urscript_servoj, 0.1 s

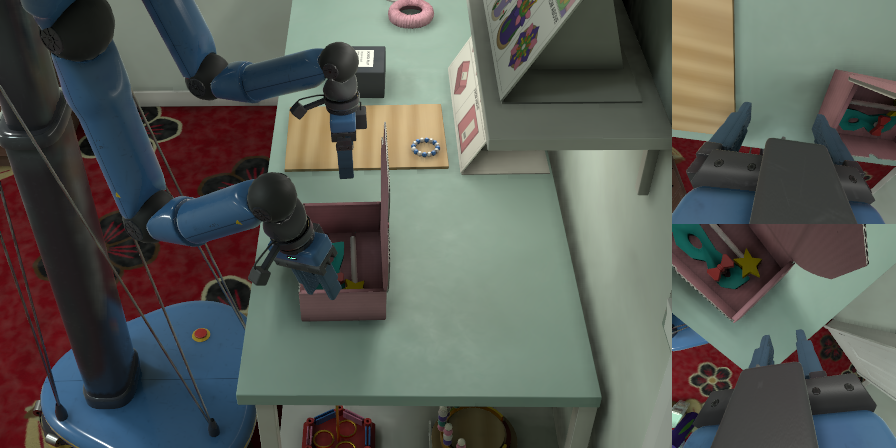R joints 32 6 121 14 -114 -85, 441 -384 160, 30 8 -95, 83 -51 22, 35. L joints -25 15 101 1 -113 25, 480 28 112, 4 -3 -100, 0 -100 3, 89. Torso joints 726. Base. Camera 511 -1486 1279, -3 75 -66, 100 1 -3
servoj([0.5644, 0.0993, 2.1104, 0.2512, -1.9830, -1.4885]) # right
rq_move(161) # right
servoj([-0.4333, 0.2637, 1.7595, 0.0133, -1.9770, 0.4435]) # left
rq_move(14) # left
set_torso([0.726])
set_base([0.000, 0.000, 0.0000])

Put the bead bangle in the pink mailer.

servoj([0.5639, 0.1009, 2.1066, 0.2499, -1.9814, -1.4888]) # right
servoj([-0.3135, 0.3287, 1.6479, -0.0022, -1.9623, 0.3171]) # left
set_base([0.000, 0.000, -0.0001])
